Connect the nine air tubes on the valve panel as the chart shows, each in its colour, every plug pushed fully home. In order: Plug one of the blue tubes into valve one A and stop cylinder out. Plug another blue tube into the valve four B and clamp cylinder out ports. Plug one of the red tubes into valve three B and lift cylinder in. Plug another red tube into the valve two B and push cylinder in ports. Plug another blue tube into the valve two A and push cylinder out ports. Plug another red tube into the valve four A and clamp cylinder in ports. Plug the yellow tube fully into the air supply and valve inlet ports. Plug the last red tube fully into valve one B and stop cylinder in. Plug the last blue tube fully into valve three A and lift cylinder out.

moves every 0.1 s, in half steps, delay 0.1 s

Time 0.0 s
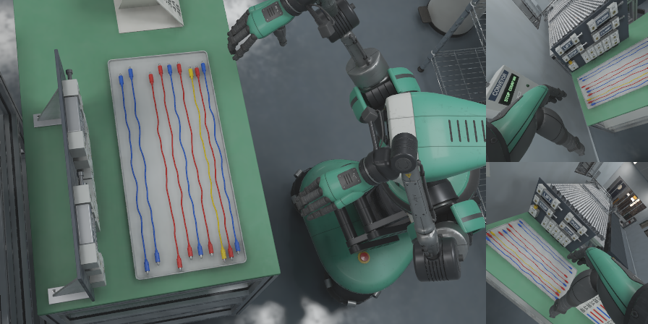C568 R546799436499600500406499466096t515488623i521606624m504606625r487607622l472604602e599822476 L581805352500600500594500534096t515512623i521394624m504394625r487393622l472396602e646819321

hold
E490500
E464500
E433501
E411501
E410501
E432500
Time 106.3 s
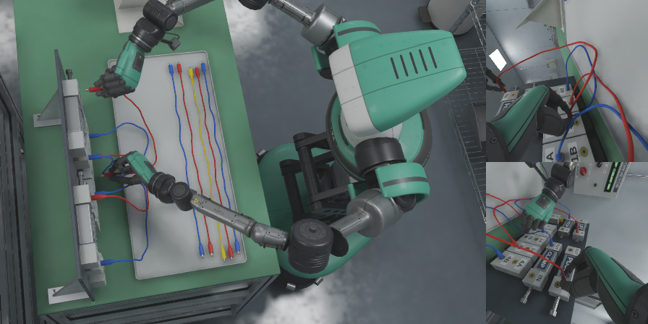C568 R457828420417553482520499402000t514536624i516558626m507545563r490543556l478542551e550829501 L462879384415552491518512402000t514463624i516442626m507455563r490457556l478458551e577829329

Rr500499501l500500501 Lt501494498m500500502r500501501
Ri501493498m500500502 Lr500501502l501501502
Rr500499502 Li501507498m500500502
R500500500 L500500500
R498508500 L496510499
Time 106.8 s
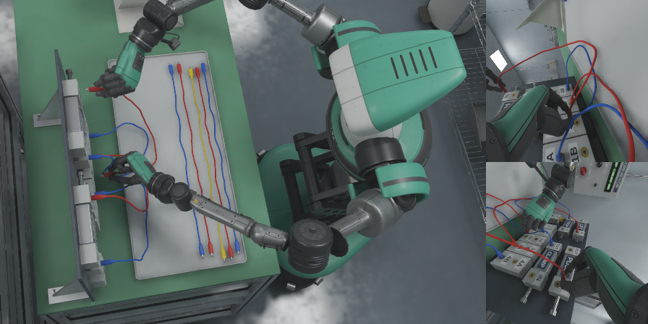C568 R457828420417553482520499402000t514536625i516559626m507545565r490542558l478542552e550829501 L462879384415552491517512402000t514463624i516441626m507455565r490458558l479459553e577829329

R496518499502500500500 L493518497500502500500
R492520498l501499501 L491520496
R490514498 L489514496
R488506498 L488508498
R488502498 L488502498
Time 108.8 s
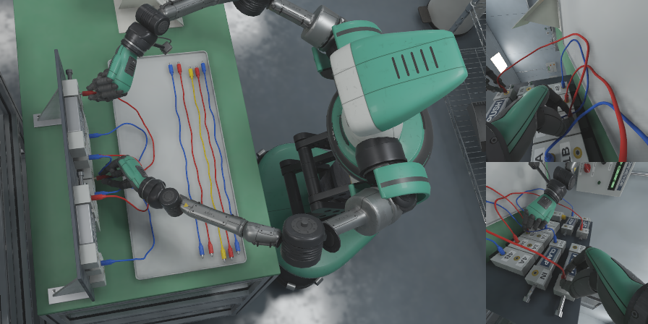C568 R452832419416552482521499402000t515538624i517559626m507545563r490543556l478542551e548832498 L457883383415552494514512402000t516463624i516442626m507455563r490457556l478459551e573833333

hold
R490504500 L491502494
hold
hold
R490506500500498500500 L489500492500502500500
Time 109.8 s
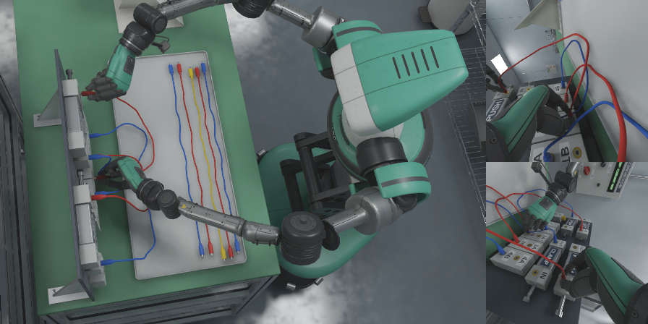C568 R451832419417552480523499403000t515538624i517559626m507545563r489543556l478542551e547833496 L457883383415553496512512401000t516463624i516442626m507455563r490457556l478459551e573833334

R488506500
hold
Rt501511497i501487496
R494502501t500504499i500496499 L493502495t500491497i502511496m500500502r500501502l500501501
R498498502t500499500i500501500 L498500498t499500499i501502498m499500504r500501504l501502505
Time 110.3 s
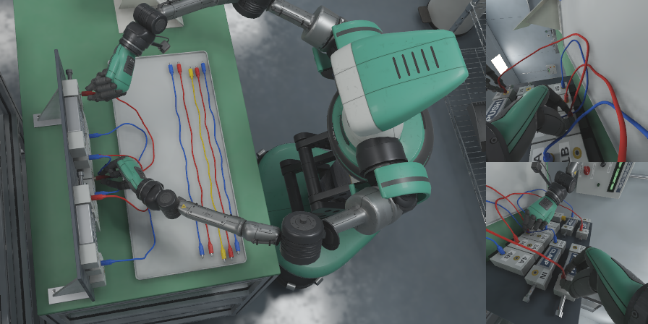C568 R451832419417552480523499403000t515538624i517559626m507545563r490543556l478542551e547833496 L456883383415553496512512401000t517463624i516442626m507455563r490457556l478459551e573833334

R500498502t500499500i500501500 L500500500500500500500t499506500i500496499m499502508r500501506
R504498501t500498500i500501500 L504500501500500500500t499507501i499495500m500501508r500501504
R512500500500504500500t500498500i500502500 L511502504500492502500t499506501i499495501l500500502
R520502500500508498500t500495500i500504499m500500502r500499501l500499501 L519502506500486502500r500500502l500500502
R516502501t500495500i499503499m500499505r501497503 L517502505500490500500t500501500i499500500m500500502r500500502
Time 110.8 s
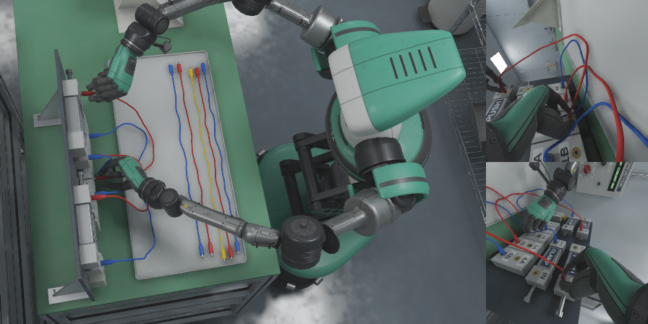C568 R453832419416552482521499402003t515535624i517562627m507545563r490543556l478542551e548832498 L458884383415552493516512402009t515470625i515436626m507457573r490459562l479461556e574833332

Ri498501499m500500506r500498506l501498505e505488507 L508498502500496500500i500501500r500500502l500500502
Rm499500506r500499504l501499504 L502500502500498500500t500499500r500500502
R500500500m499500505r500500503 Ll500500502
Ri500499500m500499504r500500502l501499503 L500498500r500501501
Rm500499503r500500502 Lr500501501
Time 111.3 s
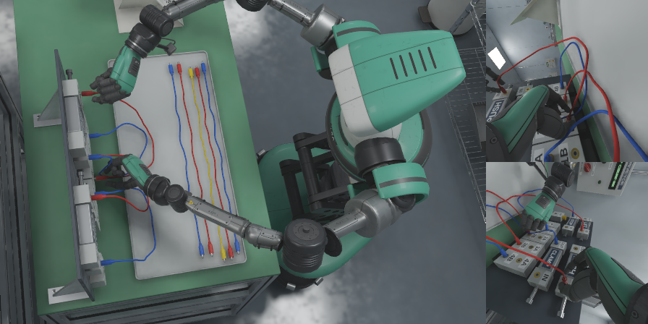C568 R454833419417553484519499402008t515531624i515564625m506544572r490540562l479540556e549830500 L459884384415552490520512403008t515470625i515437626m507457574r490459565l478461559e575833330

Rm500500502r500500502l500499503
Rr500500502
Rt500504500i500495500r500500502l500500502 Lt500494500i501506500
R501498496r500500502 L500498500
Rt500504500i500494500 L500496500t500494500i501507500
R503496496t500504500i501494500 Lt500495500i500506500
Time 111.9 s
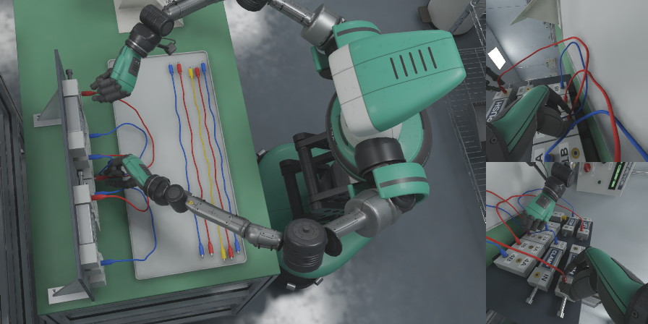C568 R454832419417553483519499402004t515533624i516560626m506544574r490540566l479538560e549830500 L459884384415552490519512403002t515465625i516441626m507457574r490460566l478461560e575833330

Rt500504500i501494500 Lt500495500
Rt500504500i501494499 Lt500496498i501506498
R498500500t500502499i500497499 L498500498t501492496i502509496m500500498r500499498l501500498
R494500499t501507498i501492497m500500498r500500498l500501498 L494500499t501487496i502513496m500500497r500500497
R494500499t501513496i502486495m500500497r500500497l501500497 L494500499t501486496i502513496m500500497l501500497
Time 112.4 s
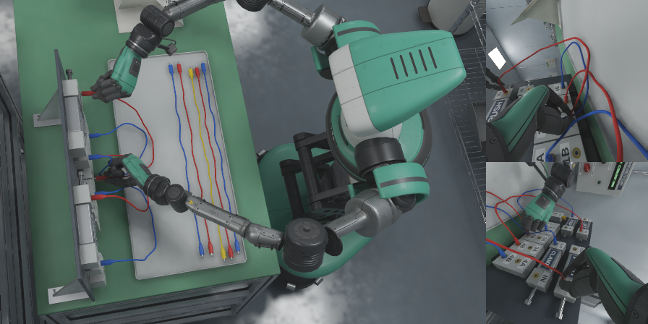C568 R454832419417553483519499402000t515536625i516555626m506544574r490540566l479539560e549830500 L459883384415552490519512403000t515463625i516445626m507457574r490460565l478461559e575833331

Rt501514496i503485495m500500497r500500497l501500497 Lt501485496i502514495m500500497r500500497
Rm500500497r500500497l501501497 Lt501485495i503515494m500500497r500500497l500500497
Rt501514495m500500497r500500497l501501497 Lt501484495i503516494m500500497r500500497
Rm500500497r500500497 Li502516494m500500497r500500497l500499498
Ri501486494m500500497r500500497l500500498 Lm500500497r500500497l501499498
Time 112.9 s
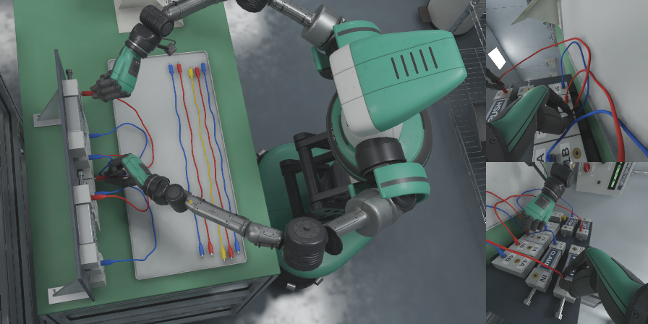C568 R454832419417553483519499402000t516537625i518553626m506544570r490540562l479540555e549830499 L459883384415552490519512403000t516462625i519445626m507457569r490460561l479461555e575833331

R494502501 L493500497
Rm500500497r500501497l500500498 L487498493m500500497r499499498l500499498
L483498493
R492504498m500500497l500501498 L482500490
L480502490m500499499r500499499l500499499
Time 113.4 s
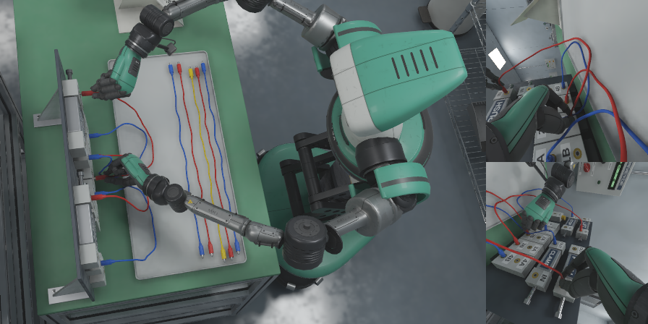C568 R454832419416552483519499402000t516537624i518553626m506544565r490541558l479540552e549830499 L459883384415552490519512403000t516462625i517445626m507456564r490459557l479459552e574832332

R492506498m500501498r499501499 L478502490
hold
Lt500486495i502514495r500498499
Rr500502499l500501500 L483502491
Lt500485495i502515495r500499500
Lt499487496i501512496
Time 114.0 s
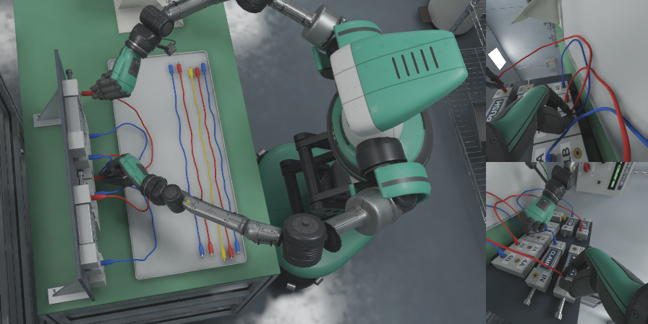C568 R454832419416552483519499402000t516537624i518553626m506545563r490543556l478542551e549830499 L458883384415552490519512403000t517462625i517446626m507456563r490457556l478458551e574833333

L487502491t499490497i501510497m500500502r500501502l501501501
R490502500 L495502495
R490500500 L502502500m500500503r500501503l501501502
R485500501 L502502500t499488497i501512496
R482502500 Lt499487496i501513495m500500501r500500501l500500501
R479506502 L498502500t500489497i501511497m500500499r499499499l500500499
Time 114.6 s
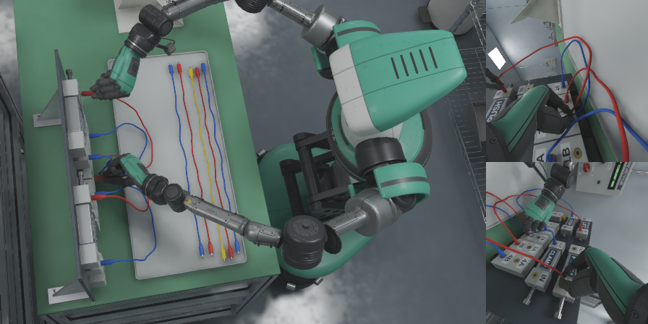C568 R454831419417553483519499402000t517537624i518553626m506545563r490543556l478542551e549830499 L458883384415552490519512403000t516463625i517445627m507456566r490458559l479459553e574833332

R479508502
R482508500 Lt501488496i502512496
Lt501490497i502510497
hold
Lt500490497l500500501
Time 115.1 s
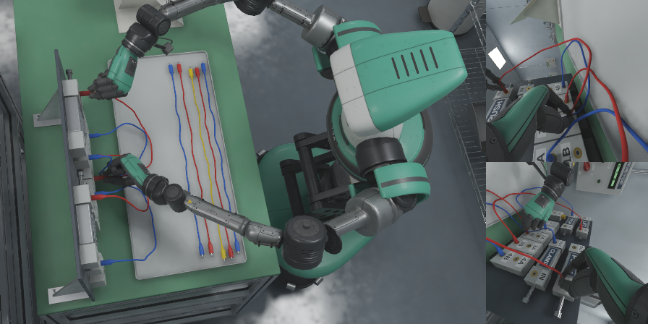C568 R452831419417553483519499402000t518537624i518553626m506545563r490543556l478542551e548830497 L458883384415552490519512403000t515462625i516445626m507456565r490458558l479459552e574833332

hold
hold
R498502502 L500502500m500500501r500501500
R508498502 L502500500
R508498502
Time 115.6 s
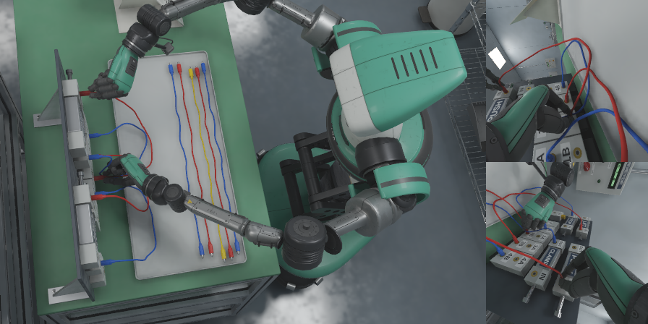C568 R453831419417553483519499402000t517537624i518553626m506545563r490543556l478542551e548830498 L458883384415552490519512403000t515462625i517445627m507456566r490458558l478459553e574833332

Rt500512496i501488495
Rt500508498i500491497
Rt500509498i500490497 L502498500
Rt500508498i500491497 Li501510497
Rt501505498i500496498m500499503r500499502l500499501 Lt500494498i500506498m500501502r500500502l501500501
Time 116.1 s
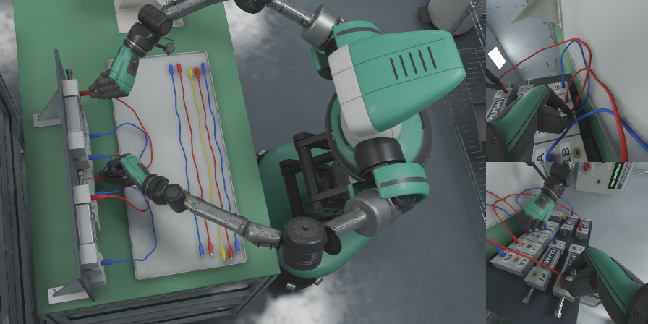C568 R453831419417553483519499402000t514538625i517553626m506545563r490543556l478542551e549830499 L458883384415552490520512403000t515462625i517445627m507456566r490458558l478459553e574833331

Rt501498499i500504499m500499506r500498506l501499503 Lt500502499i499498499m500501505r500500504l501501504
Rt501493500i499510500m500499510r500499506l501497506 Lt500506499i499492499m500500506r500501503l500501504
Rt501492500i499511500r500499504l501498507 Lt500506499i499489499m500500506r500500502l500500503
Rt500494501m500500505r500500502 Lr500500502l500500502
Ri499503500r500500502 Li499496500
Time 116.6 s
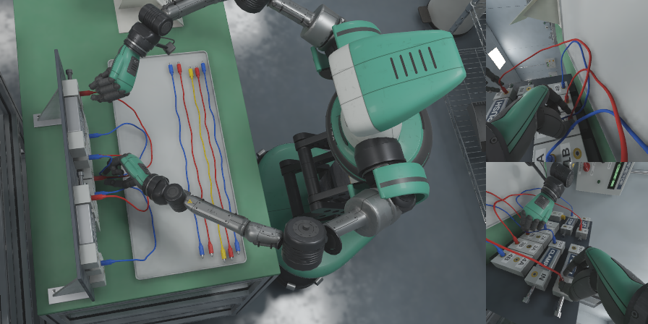C568 R453831419417553483519499402006t515531624i516562625m506543573r490541562l479539558e549830499 L459883384415552490519512403006t515469624i515439625m507456574r490459562l478460557e575833331

Rr500500502 Lr500500502
Rr500500502 Li500501500r500500502l501500501
hold
R504498501500502500500r500499501 L504498501r500501501
R522488504500504500500r500499501 L522488502500498500500l500501501
R541478510500506500500 L542476502500494500500r500501501
R564472517500514502500r500500501 L565466502498486500500
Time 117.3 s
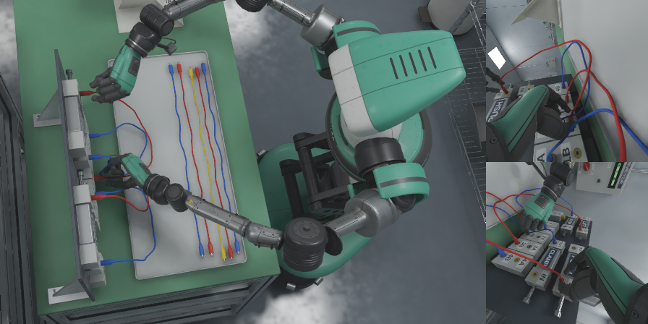C568 R455831419416553485518499402009t515530625i515563625m506544574r490540565l479539559e550829501 L460883384415552489520512403008t515470624i515437625m507457574r490459565l479461559e576832330

R579474524500524502500 L579462503498478500500
R582480526500530500500e550462557 L585462502498470498500
R576490529498534498500e546462544 L584468498498466498500
R563502531498536498500 L575476490498464498500e531466488
R555514533498538500500 L567484482498464498500
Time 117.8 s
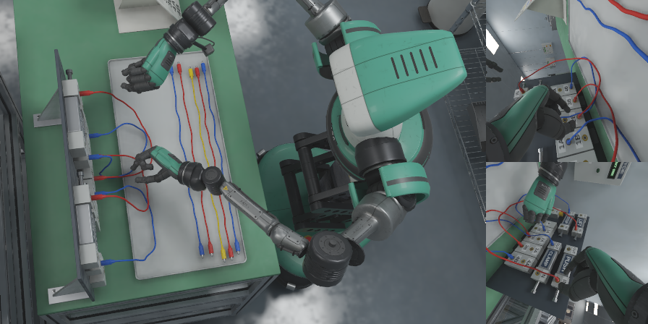C568 R474825426414552503496499400009t515530625i515563625m506544574r490540566l479539559e561821514 L480873384420553471540511409008t515470624i515437625m507457574r490460566l478461560e586824321

R544526535498538500500 L558488477498462498500
R539532538498536500500 L552488472498462498500
R535540541500536498500 L550494465499462496500
R530546545500536498500 L545496460498462498500e509478506
R524554545500538500500 L541498457496462497500
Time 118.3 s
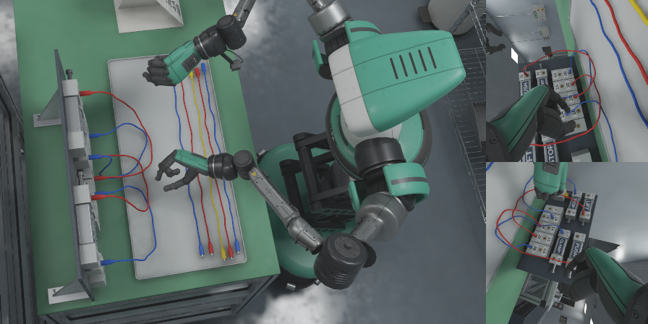C568 R486833437420552530464498407009t515530625i515563625m506544574r490540566l479539559e566821521 L496870376434554447567510427008t515470624i515437625m507457574r490460566l478461560e591818319

R519560547500538500500 L537500454496464497500
R517564548500536500500e500506502 L534506452499462496500
R515566548500536500500 L533506447498462498500
R515566548498536500500 L531506447498462498500
R515570548498538498500 L531508447498462498500e499494506
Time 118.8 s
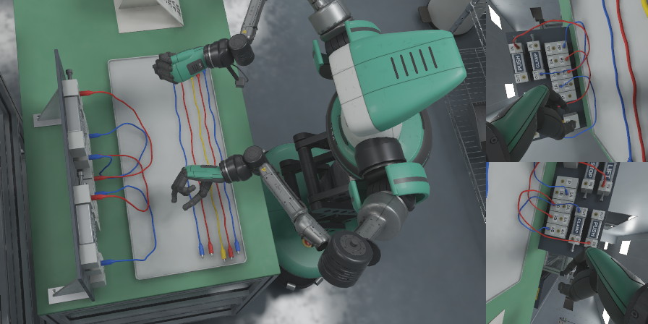C568 R491848451433552553436496424009t515530625i515563625m506544574r490540566l479539559e567823523 L507871363456554428588508452008t515470624i515437625m507457574r490460566l478461560e593816319

R511570547500538498500 L528510450498462498500e496492509
R510570545502536500500 L528514452496464497500
R510572541500536500500e479514484 L525520454496462497500
R509574538500536500500e476514479 L523524456498462498500
R506570532500534500500e473512472 L520532461498464498500
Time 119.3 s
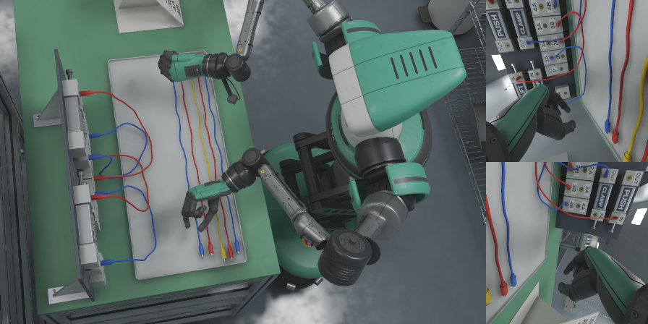C568 R495867463455553572414496449009t515530625i515563625m506544574r490540566l479539559e563827521 L516874350483554417598505483008t515470624i515437625m507457574r490460566l478461560e592815320

R506566524500530500500 L514538468498466498500
R504554513500524500500 L508540479498472498500
R501538506500516500500 L504532491498480498500
R500520502500508500500 L502518498
L502506500500496500500
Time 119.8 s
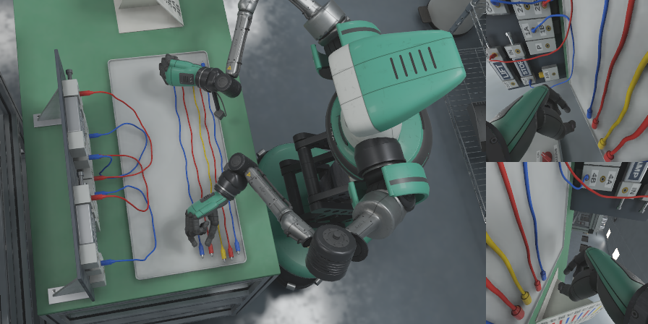C568 R497883469473554580404495471009t515530625i515563625m506544574r490540566l479539559e557831515 L520883342507553415599503510008t515470624i515437625m507457574r490460566l478461560e586820324

hold
R502498500
hold
hold
R502516500500496498500 L500514500500506500500
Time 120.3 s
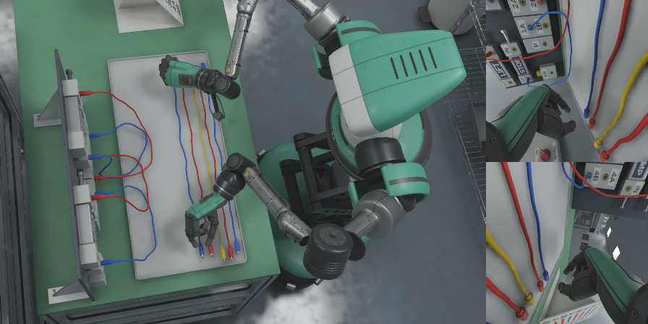C568 R497883469474554580404495472009t515530625i515563625m506544574r490540566l479539559e557831515 L520884343509553416599503512008t515470624i515437625m507457574r490460566l478461560e585820324

R504534501500492498500 L502530500500512500500
R504540501500492500500 L502538500500512500500e499508494
R502532500 L502532500500508500500
R502524500500498500500 L502524500
R502518500 L500520500500502500500
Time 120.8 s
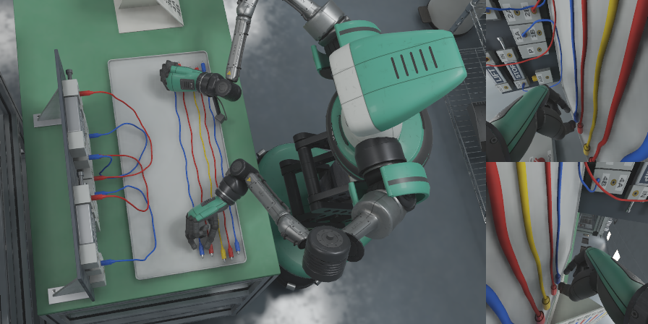C568 R497891470471554579405496468009t515530625i515563625m506544574r490540566l479539559e556834516 L520891343502553415600503505008t515470624i515437625m507457574r490460566l478461560e584822324

R498512498 L496512499
R496510497 L496508501t501500500
R496508499 L498506500
L500504500
R500504502 L500504500t502499500
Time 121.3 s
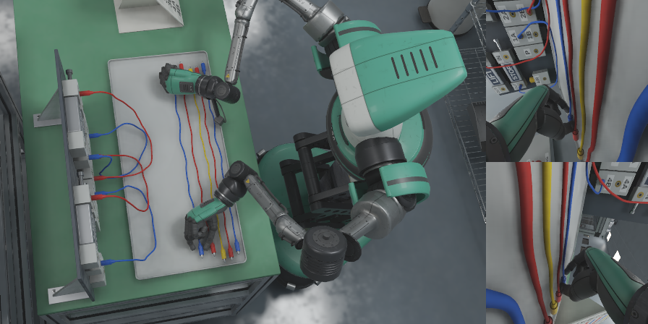C568 R497894469471554579405496468008t513530625i515563625m506544574r490540566l479539559e555836515 L519894343502553415600504504008t514470624i515437625m507457574r490460566l478461560e583824324

Rt503501499
Lt503499500
hold
Rt504500500
R500502500t502504501i500495500 Lt502495500i500505500
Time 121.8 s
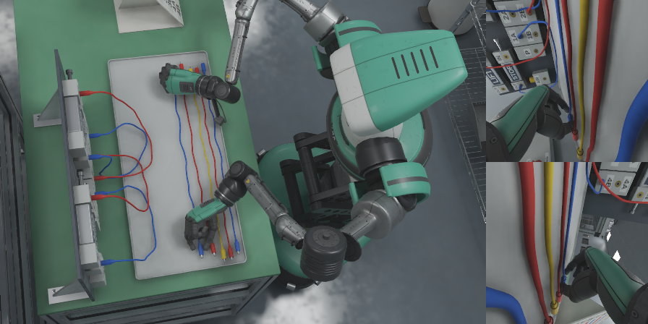C568 R497894469470554579405496468008t513530624i515563625m506544574r490540566l479539559e555836515 L520894343502553415600504504008t513470624i515437625m507457574r490460566l478461560e583824324

Rt502503501
Rt502504500i501494500 Lt502495500i501506500
Rt502506500i501493500 Lt502495500i501508499
Rt502506500i501492500 Lt501495500i501508499
Rt501505500i501491499 Lt501495500i501509499
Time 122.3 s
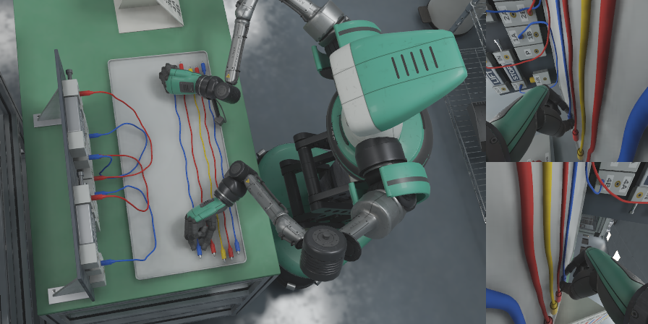C568 R497894469470554579406495468002t514534625i515560627m506544574r490540566l479539559e555836515 L519894343501553415600504504002t514465625i515440626m507457574r490460566l478461560e583824324

Rt501503499i501493498 L500504498t501497499i501506498
Rt502508497i502488496m500500499r500500498l500500499 Lt502492497i502511496m500500498r500500498l500499498
Rt503513495i503484494m500500497r500500497l501500497 Lt503487495i503515494m500500497r500500497l501500497
Rt502514495i503483493 Li503516494m500500497l501499497
Ri503483494m500500497r500500497l501501497 Lm500500497r500500497l501499497
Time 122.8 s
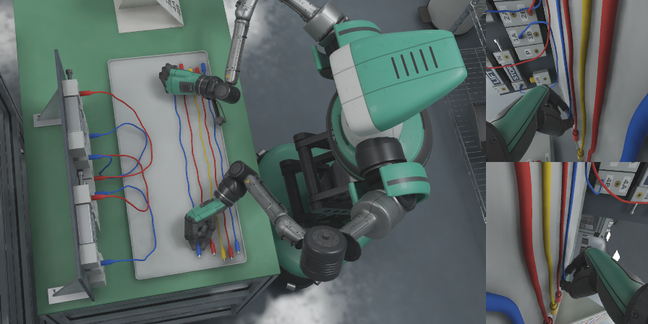C568 R497894469470553579406495468000t514536624i516558627m506544572r490540564l479539557e555836515 L519894343501552415600504504000t514463624i516442626m507456572r490460564l479461558e583824324

R502502502m500500497r500500497l501500497 L502502498t502488496m500500497r500500497
Rm500500497 Lm500500497l500500498
R500504502m500500497r500500497l500500498 L502504500m500500497r500500497l500500498
hold
R500502502m500500497r500501497l500501498 Lm500500497r500499497l500499498
